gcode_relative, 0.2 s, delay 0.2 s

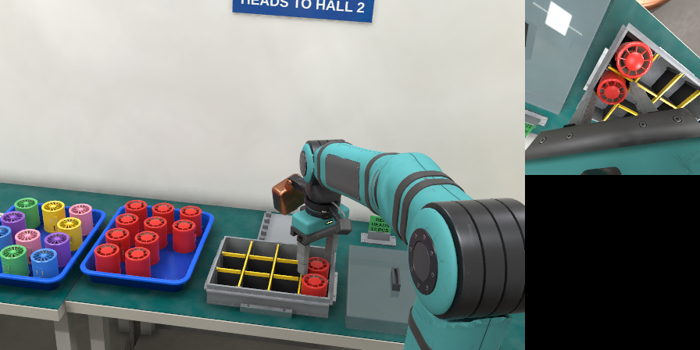R 521 1 63, 1 0 -100, -44 90 0, 60. Camera -534 341 806, 87 -18 -45, -18 -98 4

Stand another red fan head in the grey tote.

G91 G1 X31.5 Y43.6 Z15.8
